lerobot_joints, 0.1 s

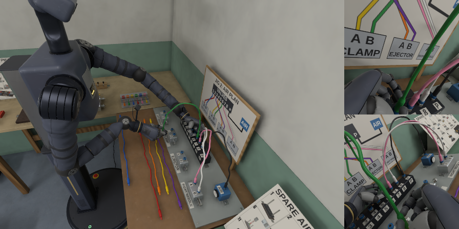R joints -16 1 -38 116 -62 -57 129, 448 -38 131, 76 43 -49, 50 -87 0, 1, tips 19 35 107, 19 56 108, 7 45 63, -10 43 56, -22 42 51. L joints 59 14 -95 53 9 10 125, 637 -86 87, -8 -85 -52, -99 14 -6, 5, tips 19 -32 106, 20 -59 108, 6 -45 62, -11 -43 55, -23 -42 50. Torso joints 787. Base. Camera 304 -762 843, 19 75 -63, 98 -21 4
{"right_j1.pos": -16.1, "right_j2.pos": 0.6, "right_j3.pos": -38.5, "right_j4.pos": 115.6, "right_j5.pos": -62.0, "right_j6.pos": -57.5, "right_j7.pos": 128.6, "right_grip.pos": 1, "right_thumb_x.pos": 18.9, "right_thumb_y.pos": 34.6, "right_thumb_z.pos": 106.6, "right_index_x.pos": 18.5, "right_index_y.pos": 56.1, "right_index_z.pos": 108.1, "right_middle_x.pos": 6.7, "right_middle_y.pos": 45.0, "right_middle_z.pos": 63.1, "right_ring_x.pos": -9.9, "right_ring_y.pos": 42.7, "right_ring_z.pos": 56.1, "right_little_x.pos": -22.0, "right_little_y.pos": 41.8, "right_little_z.pos": 50.6, "left_j1.pos": 58.9, "left_j2.pos": 13.5, "left_j3.pos": -95.1, "left_j4.pos": 53.2, "left_j5.pos": 9.4, "left_j6.pos": 10.1, "left_j7.pos": 124.6, "left_grip.pos": 5, "left_thumb_x.pos": 18.9, "left_thumb_y.pos": -32.0, "left_thumb_z.pos": 105.9, "left_index_x.pos": 19.8, "left_index_y.pos": -59.2, "left_index_z.pos": 108.1, "left_middle_x.pos": 6.4, "left_middle_y.pos": -45.3, "left_middle_z.pos": 61.7, "left_ring_x.pos": -10.6, "left_ring_y.pos": -43.4, "left_ring_z.pos": 55.2, "left_little_x.pos": -22.7, "left_little_y.pos": -42.2, "left_little_z.pos": 49.8, "t1.pos": 787.0, "forward.pos": 0.0, "left.pos": 0.0, "turn_left.pos": 0.0}

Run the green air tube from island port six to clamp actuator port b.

{"right_j1.pos": -16.1, "right_j2.pos": 0.6, "right_j3.pos": -38.5, "right_j4.pos": 115.6, "right_j5.pos": -62.0, "right_j6.pos": -57.5, "right_j7.pos": 128.6, "right_grip.pos": 0, "right_thumb_x.pos": 19.0, "right_thumb_y.pos": 44.5, "right_thumb_z.pos": 101.7, "right_index_x.pos": 20.4, "right_index_y.pos": 46.3, "right_index_z.pos": 102.4, "right_middle_x.pos": 6.8, "right_middle_y.pos": 45.0, "right_middle_z.pos": 63.1, "right_ring_x.pos": -10.0, "right_ring_y.pos": 42.5, "right_ring_z.pos": 56.4, "right_little_x.pos": -21.5, "right_little_y.pos": 41.9, "right_little_z.pos": 51.0, "left_j1.pos": 58.8, "left_j2.pos": 13.5, "left_j3.pos": -95.0, "left_j4.pos": 53.1, "left_j5.pos": 9.4, "left_j6.pos": 10.1, "left_j7.pos": 124.5, "left_grip.pos": 9, "left_thumb_x.pos": 18.9, "left_thumb_y.pos": -31.0, "left_thumb_z.pos": 105.9, "left_index_x.pos": 19.8, "left_index_y.pos": -62.2, "left_index_z.pos": 108.1, "left_middle_x.pos": 6.4, "left_middle_y.pos": -45.3, "left_middle_z.pos": 62.7, "left_ring_x.pos": -10.3, "left_ring_y.pos": -43.1, "left_ring_z.pos": 55.6, "left_little_x.pos": -22.7, "left_little_y.pos": -42.2, "left_little_z.pos": 50.8, "t1.pos": 787.1, "forward.pos": 0.0, "left.pos": 0.0, "turn_left.pos": 0.0}
